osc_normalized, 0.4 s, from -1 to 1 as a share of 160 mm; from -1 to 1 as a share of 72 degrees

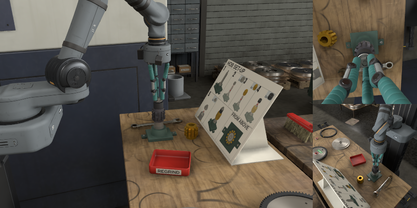R 508 203 174, 0 0 -100, -79 -61 0, 18. Base. Camera 352 -817 538, 13 92 -36, 99 -15 -2

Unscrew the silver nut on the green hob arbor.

[0.000, 0.000, 0.002, -0.002, -0.002, 0.444, 0.88, 0.000, 0.000, 0.000]
